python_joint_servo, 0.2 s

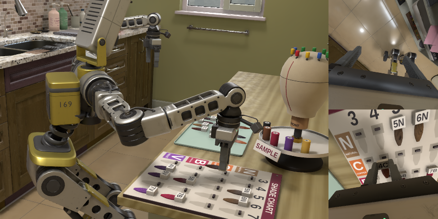R joints 91 92 -72 86 -91 109 34, 324 -570 67, 0 0 -100, -64 -76 0, 29. L joints 149 57 -129 93 120 -102 29, 405 343 180, 0 0 -100, 0 -100 0, 110. Torso joints 222. Base. Camera -238 -1503 568, 35 89 -31, 94 -35 5
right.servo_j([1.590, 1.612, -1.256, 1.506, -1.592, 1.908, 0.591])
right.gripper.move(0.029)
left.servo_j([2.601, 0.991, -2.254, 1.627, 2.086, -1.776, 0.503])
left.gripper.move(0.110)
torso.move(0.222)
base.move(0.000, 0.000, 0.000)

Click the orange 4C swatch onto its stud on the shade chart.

right.servo_j([1.589, 1.614, -1.255, 1.503, -1.597, 1.908, 0.584])
right.gripper.move(0.000)
